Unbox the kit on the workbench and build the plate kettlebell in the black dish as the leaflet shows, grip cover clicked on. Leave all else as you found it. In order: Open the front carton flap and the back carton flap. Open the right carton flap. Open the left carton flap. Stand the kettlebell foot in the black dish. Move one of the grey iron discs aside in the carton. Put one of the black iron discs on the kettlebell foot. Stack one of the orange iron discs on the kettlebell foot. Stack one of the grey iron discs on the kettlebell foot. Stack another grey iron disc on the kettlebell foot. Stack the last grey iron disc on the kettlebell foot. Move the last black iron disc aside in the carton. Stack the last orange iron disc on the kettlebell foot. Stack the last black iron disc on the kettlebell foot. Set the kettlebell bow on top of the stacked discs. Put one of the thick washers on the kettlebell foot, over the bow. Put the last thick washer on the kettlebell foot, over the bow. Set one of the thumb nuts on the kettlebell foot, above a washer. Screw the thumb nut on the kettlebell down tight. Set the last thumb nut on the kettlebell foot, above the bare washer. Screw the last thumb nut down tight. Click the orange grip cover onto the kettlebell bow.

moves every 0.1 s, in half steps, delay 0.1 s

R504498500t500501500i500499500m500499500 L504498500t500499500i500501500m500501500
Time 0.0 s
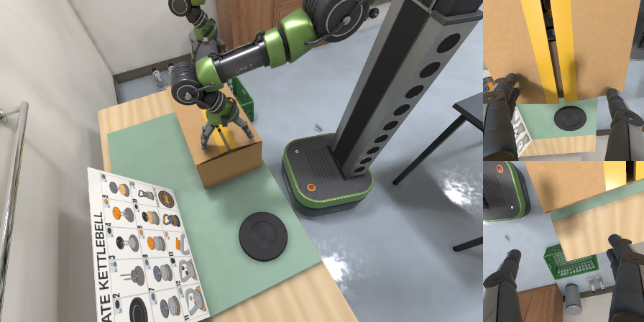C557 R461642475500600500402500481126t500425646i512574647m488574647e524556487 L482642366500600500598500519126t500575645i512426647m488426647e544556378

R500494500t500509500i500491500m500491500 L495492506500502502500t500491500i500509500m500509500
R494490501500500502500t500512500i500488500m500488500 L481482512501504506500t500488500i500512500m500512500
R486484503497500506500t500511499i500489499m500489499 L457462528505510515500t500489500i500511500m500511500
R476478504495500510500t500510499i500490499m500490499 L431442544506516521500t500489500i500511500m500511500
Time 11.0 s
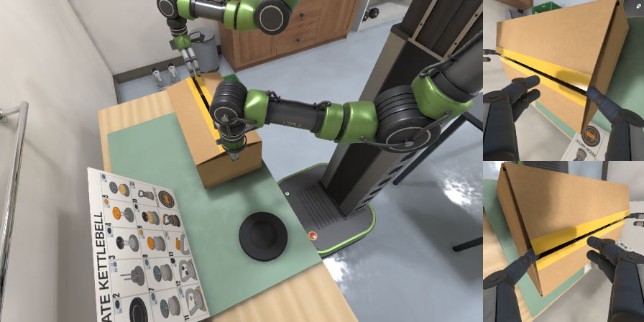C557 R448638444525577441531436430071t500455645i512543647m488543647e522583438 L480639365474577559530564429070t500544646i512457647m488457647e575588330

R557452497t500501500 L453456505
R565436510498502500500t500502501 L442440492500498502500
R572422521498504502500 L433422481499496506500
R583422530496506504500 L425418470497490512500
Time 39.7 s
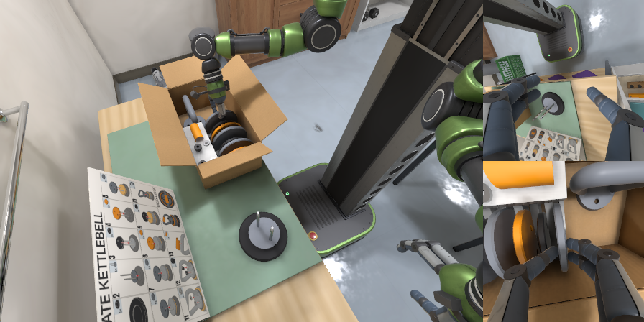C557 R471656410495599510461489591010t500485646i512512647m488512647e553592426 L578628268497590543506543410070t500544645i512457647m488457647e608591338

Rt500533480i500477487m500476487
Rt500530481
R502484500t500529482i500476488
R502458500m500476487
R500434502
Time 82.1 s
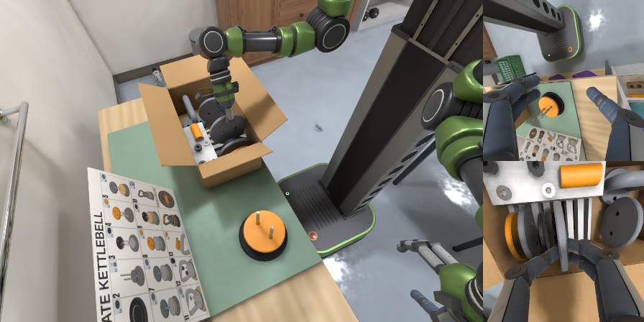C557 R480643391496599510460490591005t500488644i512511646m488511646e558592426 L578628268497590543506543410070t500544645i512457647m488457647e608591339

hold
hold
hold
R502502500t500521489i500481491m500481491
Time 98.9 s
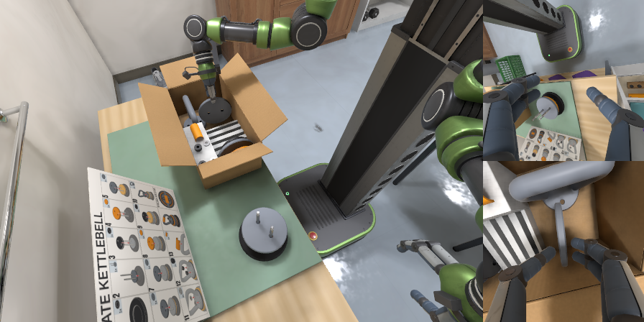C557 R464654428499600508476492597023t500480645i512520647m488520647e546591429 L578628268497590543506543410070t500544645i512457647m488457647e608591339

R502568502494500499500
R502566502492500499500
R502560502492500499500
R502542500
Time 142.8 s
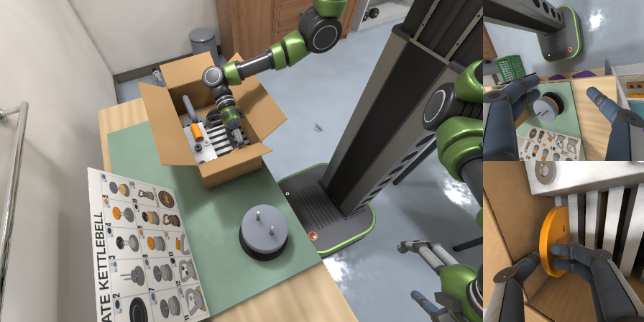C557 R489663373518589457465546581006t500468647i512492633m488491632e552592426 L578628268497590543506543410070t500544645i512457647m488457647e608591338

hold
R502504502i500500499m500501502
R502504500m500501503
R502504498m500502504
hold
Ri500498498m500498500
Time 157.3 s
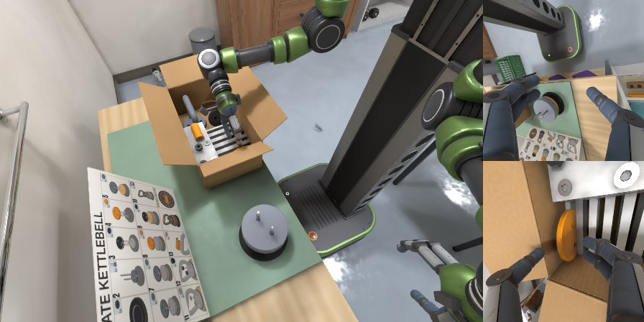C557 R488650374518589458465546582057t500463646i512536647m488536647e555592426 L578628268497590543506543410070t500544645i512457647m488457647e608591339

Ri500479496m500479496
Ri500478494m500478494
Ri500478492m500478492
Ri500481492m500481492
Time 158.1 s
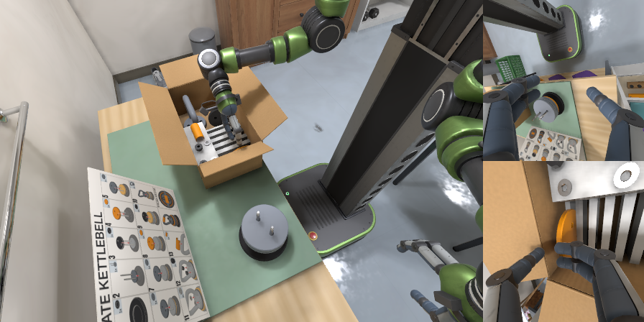C557 R488650374518589458465546582015t500462646i512495634m488495634e555592426 L578628268497590543506543410070t500544645i512457647m488457647e608591338

hold
R508516505500498500500
R515534510
R515546510498498500500
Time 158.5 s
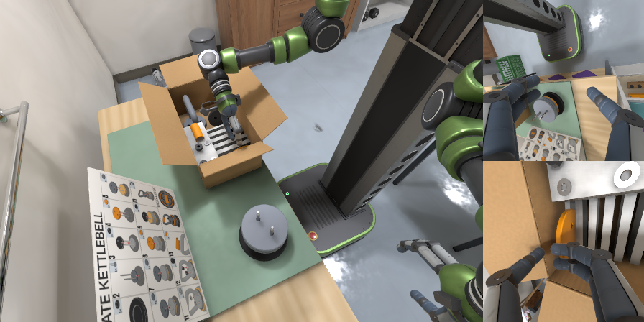C557 R488651374518589458464546582012t500462646i512492633m488492633e555592426 L578628268497590543506543410070t500544645i512457647m488457647e608591338

R512544505
R506538501
R504532498
R502528498
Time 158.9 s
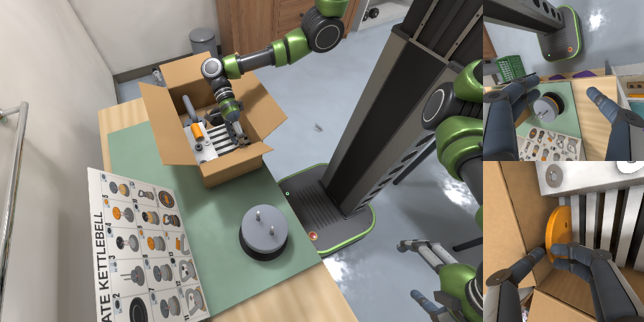C557 R490658375519589458464546581012t500462646i512492633m488492633e555592426 L578628268497590543506543410070t500544645i512457647m488457647e608591338

R502526500
R502526500
R502524500
R502516500
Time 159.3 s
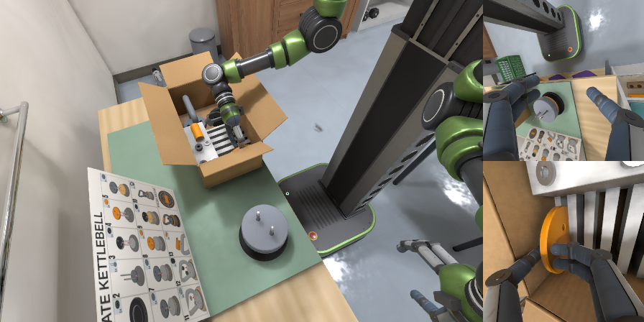C557 R490662374519589457464546581013t500462646i512492633m488492633e553592426 L578628268497590543506543410070t500544645i512457647m488457647e608591338

hold
hold
hold
Rt500510500
Rt500520500
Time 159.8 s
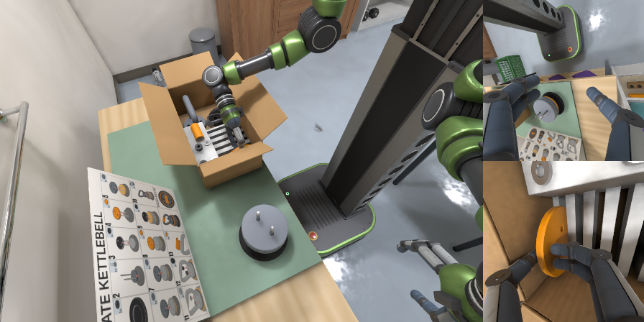C557 R490664374519588457464547581013t500462645i512492633m488492633e552592426 L578628268497590543506543410070t500544645i512457647m488457647e608591338

hold
hold
Rt500514498
Rm500499499
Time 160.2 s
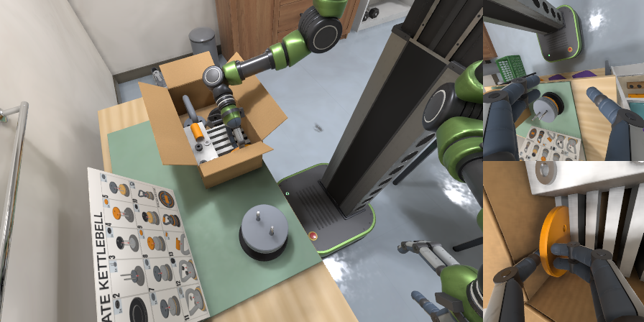C557 R490663373519589457464546581006t500469647i512492633m488492633e553592426 L578628268497590543506543410070t500544645i512457647m488457647e608591338

Ri500498499
Rm500498498
Ri500497498
Rm500497498
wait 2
R502504504
R502504500
hold
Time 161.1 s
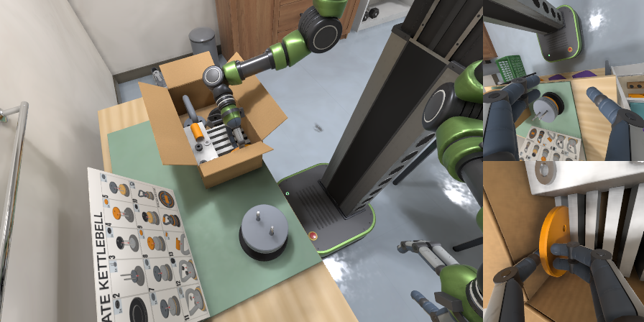C557 R490663373518589458464546581006t500469647i512492633m488492633e553592426 L578628268497590543506543410070t500544645i512457647m488457647e608591338

R502504500i500499500m500500501
Ri500499499
hold
Ri500498499
Rm500497500
Rt500522498i500496498m500496499
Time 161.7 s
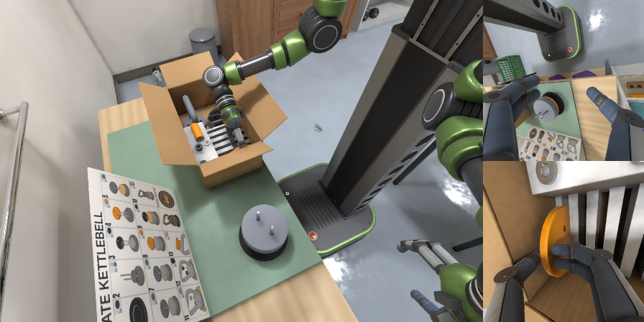C557 R490663373518589457464546581006t500469647i512493633m488493634e553592426 L578628268497590543506543410070t500544645i512457647m488457647e608591338

Ri500495498m500495498
Rt500522497i500494497m500494496
Ri500492495m500492493
Ri500490493m500490491
Ri500489491m500489489
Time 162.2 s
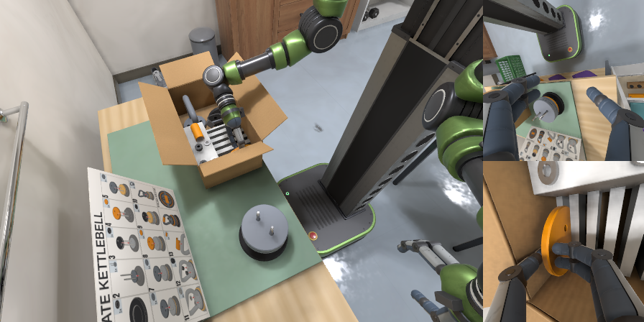C557 R490663373518589457464546581006t500471649i512494634m488493634e553592426 L578628268497590543506543410070t500544645i512457647m488457647e608591338

Ri500487490m500488488
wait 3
Rt500529492i500498498m500500503
Rt500530491i500497497m500499504
Ri500496496m500497503
R502510502i500493495m500495502
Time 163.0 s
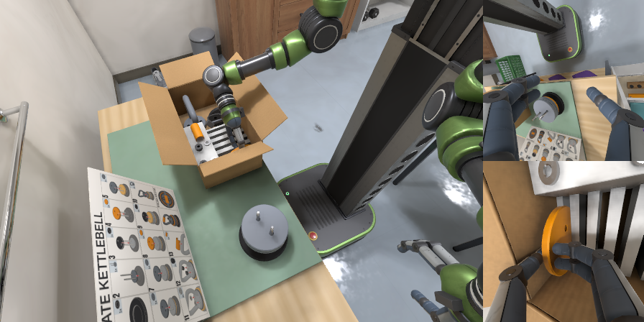C557 R490663373518589457464546581005t500472649i512494634m488495634e553592426 L578628268497590543506543410070t500544645i512457647m488457647e608591338

Ri500490495m500491499
Ri500488493m500488495
Ri500486493m500485490
hold
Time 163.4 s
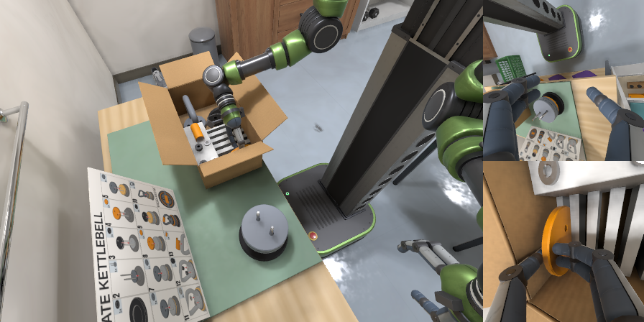C557 R490663373518589458464546581005t500472649i512494634m488495637e553592426 L578628268497590543506543410070t500544645i512457647m488457647e608591338

Ri500498499m500497495
Ri500496498m500496494
Ri500495497m500496494
Ri500492496m500492492
Ri500489495m500489489
Ri500487495m500486488
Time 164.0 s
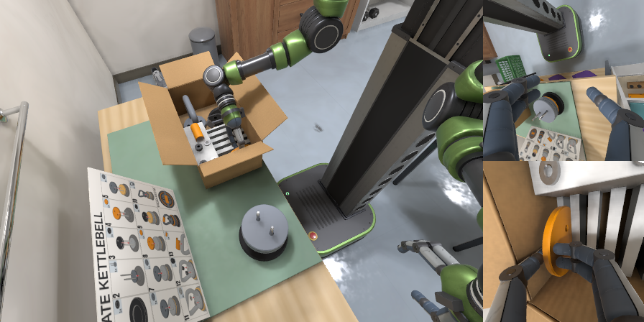C557 R490663373518589457464546581005t500473649i512495634m488495634e553592426 L578628268497590543506543410070t500544645i512457647m488457647e608591338

Rt500527493m500485489
Rt500529491i500487495m500486492
Rt500529491i500487494m500487494
Ri500486493m500488496
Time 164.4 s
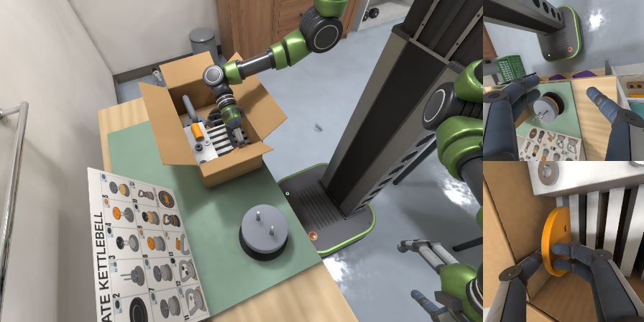C557 R490663373518589457464546581005t500471649i512493634m488492632e553592426 L578628268497590543506543410070t500544645i512457647m488457647e608591338

Ri500486491m500488497
Ri500486489m500489497
Ri500487488m500490498
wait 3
R504500500
R504490500500500500500
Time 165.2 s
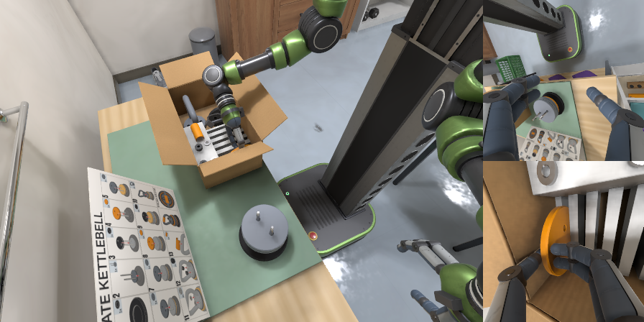C557 R490663373518589458463546581005t500470649i512492633m488492635e553592426 L578628268497590543506543410070t500544645i512457647m488457647e608591338

R504480500502500500500
R502470500
R502460502502500502500
R500448502504500502500
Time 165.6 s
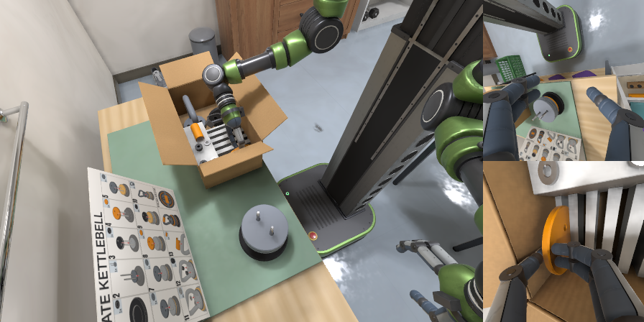C557 R490662373518590461463543582005t500472650i512493634m488494637e554592426 L577628268498590543506543410070t500544645i512457647m488457647e608591338

R499442506506500505500i500497498m500497495
R499442506510500505500i500495496m500498495
R499444506510500505500i500491493m500498495
R495446508510500505500i500484488m500493493
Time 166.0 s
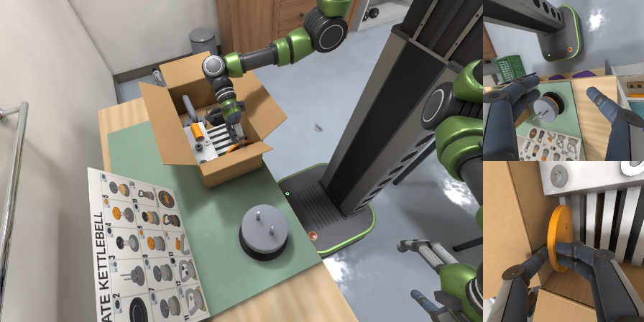C557 R490655374516592465462539584005t500476649i512498637m488498639e557592426 L578627268497590543506543410070t500544645i512457647m488457647e608591339

R495460510t500525492i500483487m500488490
Rt500514495i500493496m500492493
Ri500499499m500495496
Rt500512495i500500501m500496498
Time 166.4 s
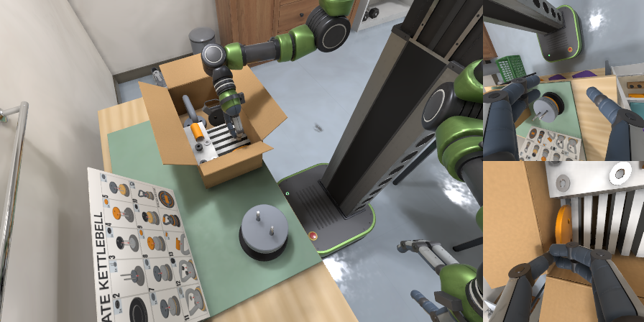C557 R490648375514594469461534586000t500491645i512491632m488495634e559592427 L578628268497590543506543410070t500544645i512457647m488457647e608591338

hold
Ri500499500
Rt500489500i500499500
Rt500482501
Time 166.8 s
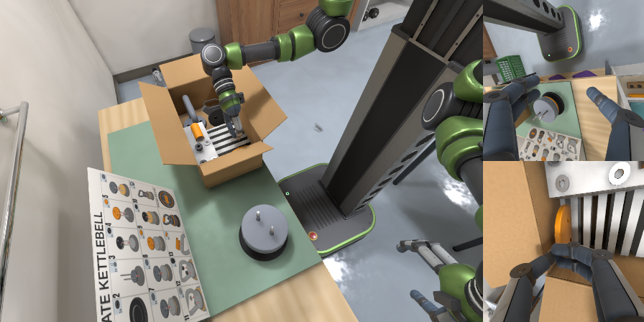C557 R489648375514594469462534586000t500492645i512493633m488496635e558592427 L577628268497590543506543410070t500544645i512457647m488457647e608591338

Rt500481500m500496498
Rt500479500
hold
hold
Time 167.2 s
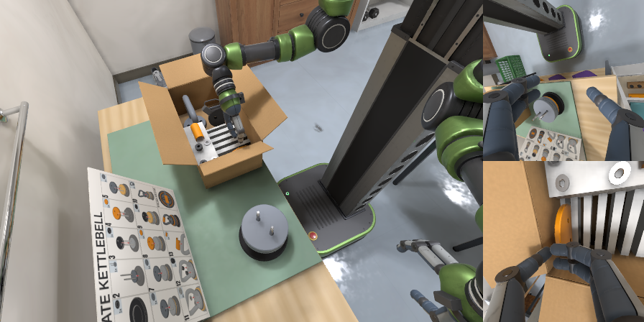C557 R489648375514594469462534586003t500471646i512491633m488492633e558592427 L578628268497590543506543410070t500544645i512457647m488457647e608591338

hold
hold
hold
hold
R500520502488500495500
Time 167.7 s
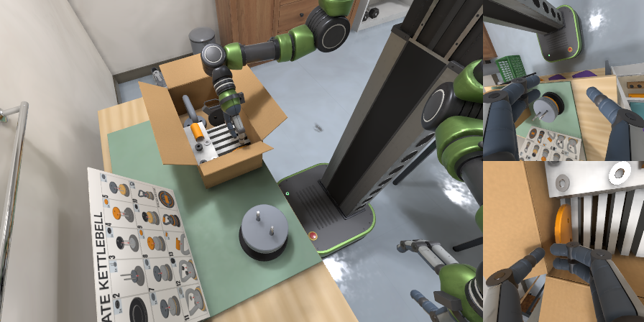C557 R490648375514594469462534586011t500463645i512491633m488492633e558592427 L578628268497590543506543410070t500544645i512457647m488457647e608591338

R498542504479500490500
R498554504477502490500
R498550502
R502542500492500497500
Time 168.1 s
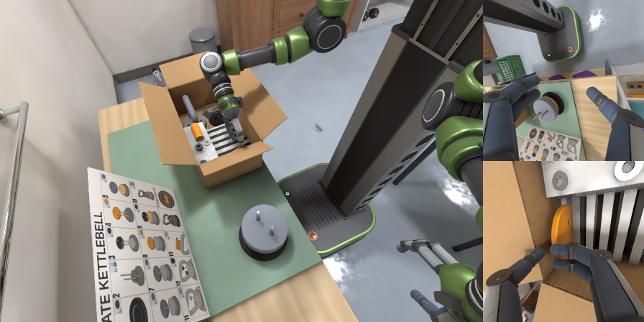C557 R489654375518590460464544582011t500463645i512491633m488492633e556592426 L578628268497590543506543410070t500544645i512457647m488457647e608591338

R504536498
R504530498
R502528498
R502526500
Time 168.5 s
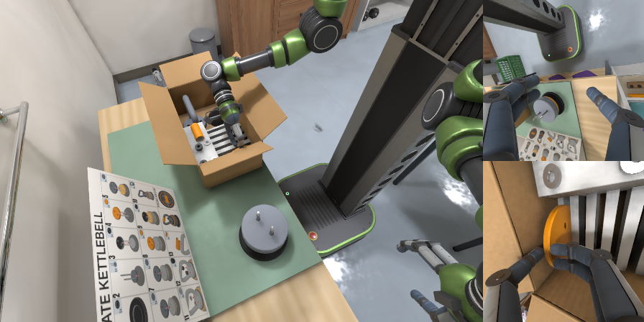C557 R489660374519589458464546581012t500462645i512491633m488492633e553592426 L578628268497590543506543410070t500544645i512457647m488457647e608591339

R502526500
Rt500501501
R502510502
Rt500502501
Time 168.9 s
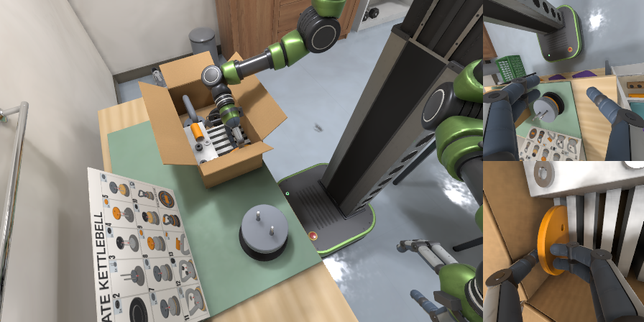C557 R489663374519589458464547581012t500462646i512491633m488492633e552592426 L578628268497590543506543410070t500544645i512457647m488457647e608591338

hold
Rt500503500
R502502500t500503499
Rt500522498
Rt500523498
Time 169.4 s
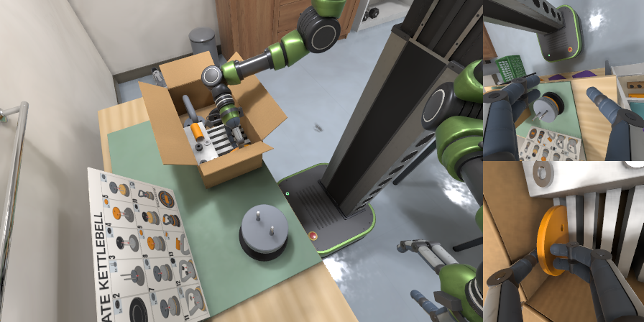C557 R489664374519589458464546581011t500463646i512491633m488492633e552592426 L578628268497590543506543410070t500544645i512457647m488457647e608591338

hold
hold
Ri500498499
Ri500497499m500497499
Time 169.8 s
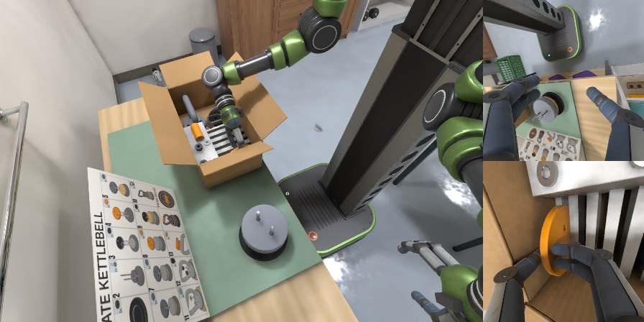C557 R490663373519589458464546581006t500470647i512493633m488493634e552592425 L578628268497590543506543410070t500544645i512457647m488457647e608591338

Ri500496499m500496498
Ri500495498m500495497
Ri500495497
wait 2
R500506504498502500500
R502506500496502498500
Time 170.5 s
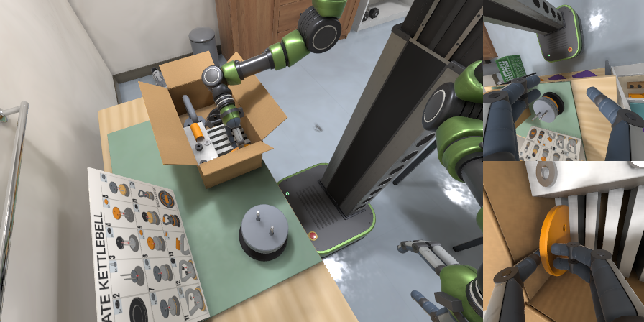C557 R490663373519589458464546581006t500469647i512492634m488492633e552592426 L578628268497590543506543410070t500544645i512457647m488457647e608591338

R502508498494500497500
R505508494494500497500i500499499m500499499
R504508496494500497500
Ri500498499m500498499
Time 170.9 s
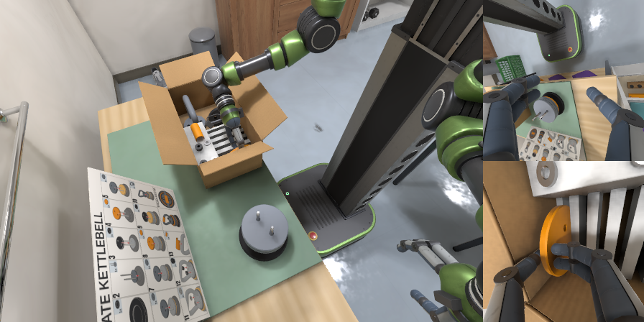C557 R490663373520587455465549580006t500469647i512493633m488493633e551592426 L578628268497590543506543410070t500544645i512457647m488457647e608591338

Ri500496498m500496499
Ri500495498m500495499
Ri500493498m500493499
hold
R502506498506500501500
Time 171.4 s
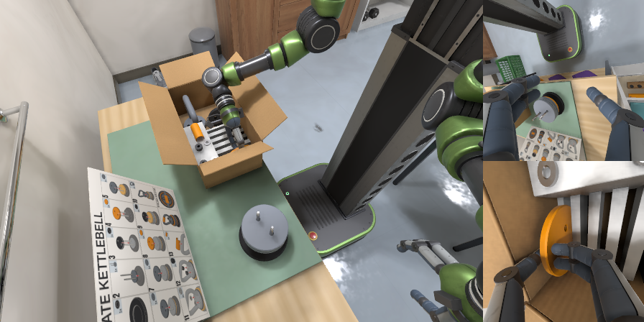C557 R490663373520587454465550579006t500469647i512493633m488493633e551592426 L578628268497590543506543410070t500544645i512457647m488457647e608591339

R502504498512500505500i500498499m500499499
R502502498516500506500m500499499
R502504498512500505500i500498498m500498498
R504504500i500496498
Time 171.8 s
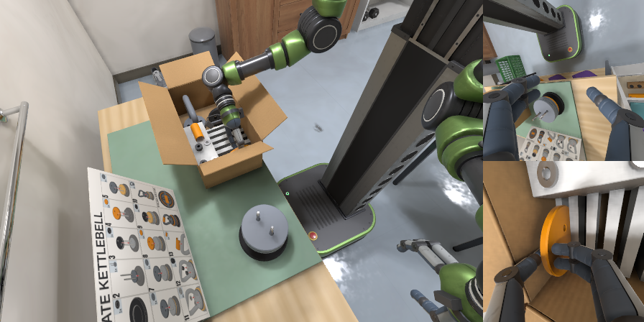C557 R490663373518590459464545582006t500470647i512493633m488493633e552592426 L578628268497590543506543410070t500544645i512457647m488457647e608591338

Ri500494497m500495498
Ri500493497m500493498
hold
R502506500i500495495m500495495
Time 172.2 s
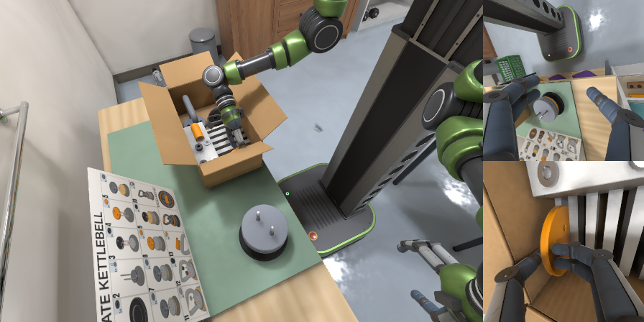C557 R490663373517590461463543582006t500470647i512493634m488493634e553592426 L578628268497590543506543410070t500544645i512457647m488457647e608591338

Ri500492491m500492491
Ri500490490m500491490
Ri500487488m500488488
Ri500485486m500485486
Ri500485486
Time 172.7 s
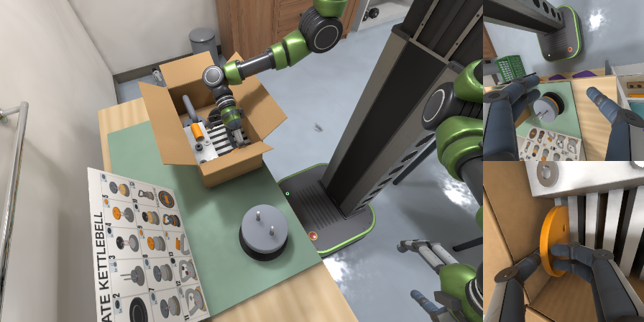C557 R490663373518590461463543582005t500470647i512492631m488492630e553592426 L578628268497590543506543410070t500544645i512457647m488457647e608591338

hold
hold
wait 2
Rt500522498i500501505m500501505
hold
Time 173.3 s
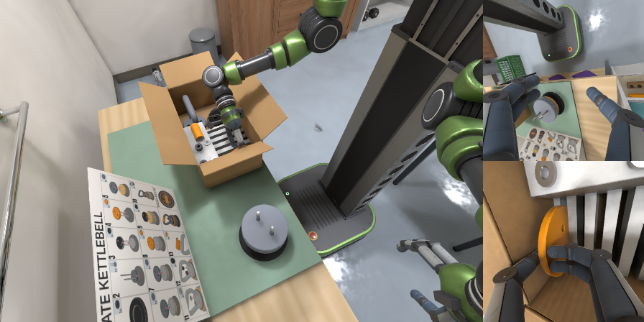C557 R490664373517590461463543582003t500468647i512489627m488489627e553592426 L578628268497590543506543410070t500544645i512457647m488457647e608591338

Ri500500505m500500505
Rt500522496i500499504m500499504
Rt500521496i500495500m500495500
Rt500521497i500491496m500491496
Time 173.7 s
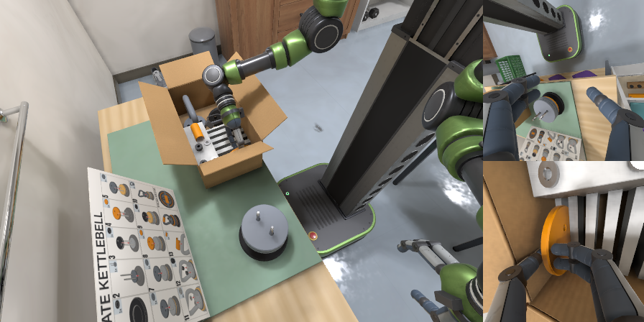C557 R490663373517590461463543582005t500471649i512494634m488493634e553592426 L578628268497590543506543410070t500544645i512457647m488457647e608591338

Ri500487490m500487490
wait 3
R504506500
R504502500
R504498500
R502496500
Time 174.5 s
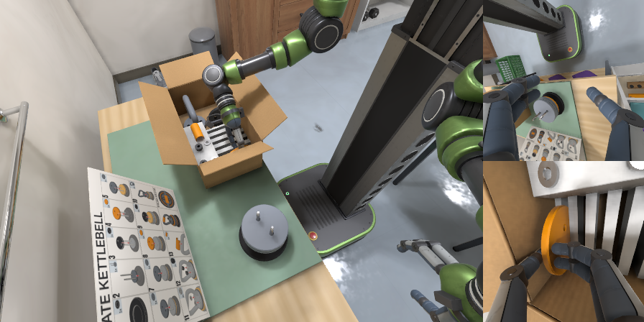C557 R490663373517590461463543582005t500470650i512493635m488493634e553592426 L578628268497590543506543410070t500544645i512457647m488457647e608591338

R502492500
R502490502
hold
R502492500
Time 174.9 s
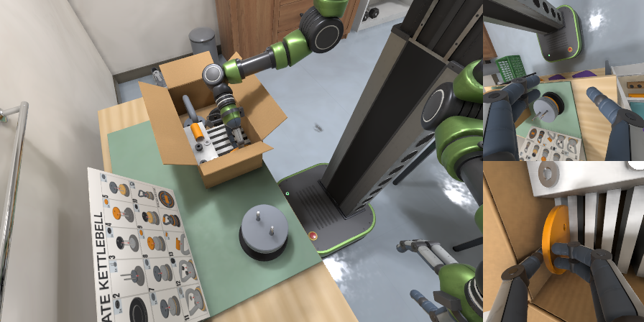C557 R490662373517591462463542583005t500471651i512493635m488493634e554592426 L577628268497590543506543410070t500544645i512457647m488457647e608591338

hold
hold
Rt500521496i500494492m500494492
Ri500493491m500493491
Rt500521496i500490490m500490490
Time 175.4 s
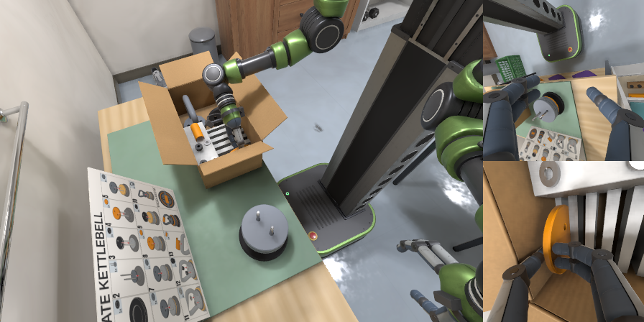C557 R490662373517591462463542583005t500473651i512494634m488494634e554592426 L578627268497590543506543410070t500544645i512457647m488457647e608591339

Rt500520496i500486486m500485486
Rt500521496i500484485m500484485
hold
hold
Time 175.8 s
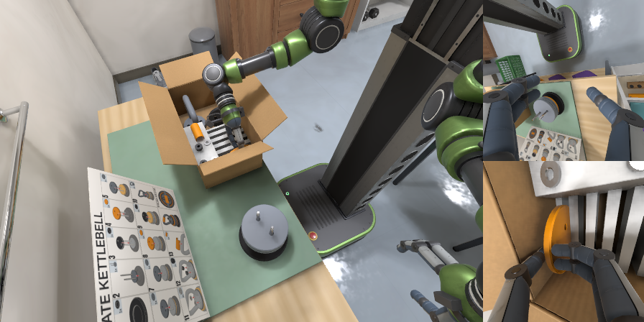C557 R490662373517591462463542583003t500472652i512493630m488493631e554592426 L578628268497590543506543410070t500544645i512457647m488457647e608591339

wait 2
R502494502
hold
R502492502
R502490502
hold
R502488502
hold
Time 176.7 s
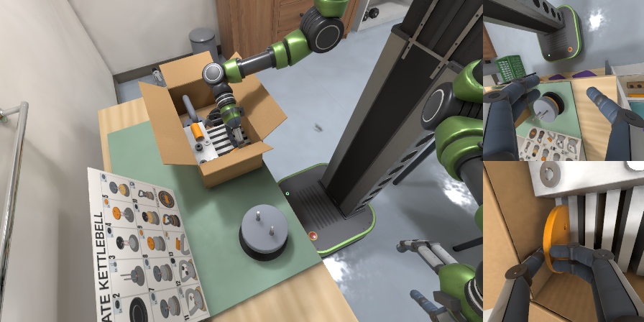C557 R490661373517591462463542583003t500471653i512491628m488491628e555592426 L577628268497590543506543410070t500544645i512457647m488457647e608591339

hold
hold
hold
R500488502
R500484502500500500500
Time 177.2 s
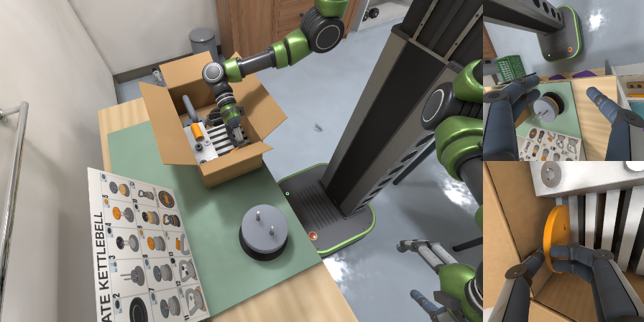C557 R490661373517591462463542583003t500471653i512491628m488491628e555592426 L577628268497590543506543410070t500544645i512457647m488457647e608591339

R500478502
R502476502502500502500
R502478502502500502500
R502472504
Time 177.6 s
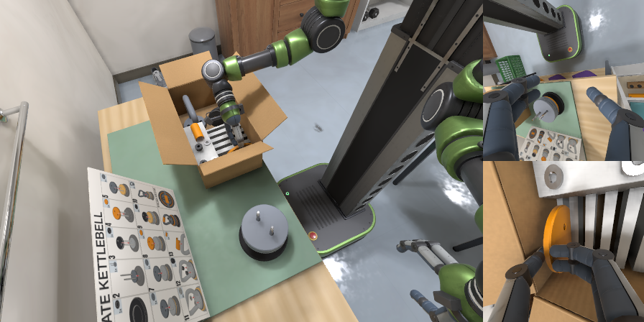C557 R490659373516591463463541583003t500471653i512491628m488491628e555592426 L577628268497590543506543410070t500544645i512457647m488457647e608591339

R502472504502500500500
R500472504502500500500
R500476504504500502500
R500476504
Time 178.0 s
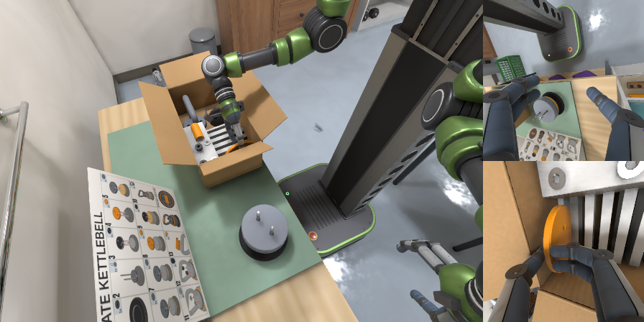C557 R489655374516592465463539584003t500471653i512491629m488491629e557592426 L578628268497590543506543410070t500544645i512457647m488457647e608591339

R502476504502500502500
R502476502502500500500
R502476502502500500500
R500476502
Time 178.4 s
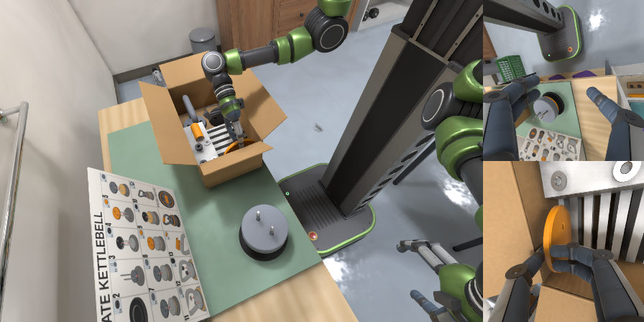C557 R489653374515593467462537585003t500471653i512491629m488491629e558592426 L578628268497590543506543410070t500544645i512457647m488457647e608591339

hold
hold
hold
hold
R502486500502500502500
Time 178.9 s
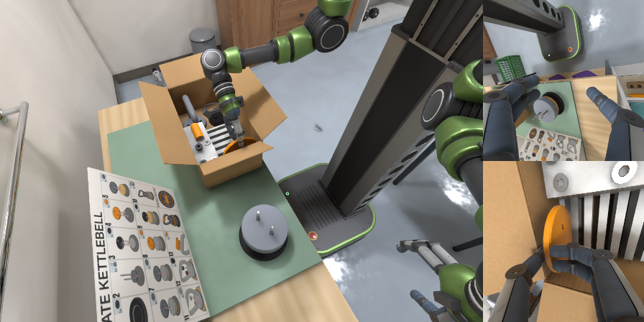C557 R489651374515593467462536585003t500471653i512491629m488491629e558592426 L577628268497590543506543410070t500544645i512457647m488457647e608591339

R502482498504500502500
R504478496506500503500
R504478496506502503500
R500480502
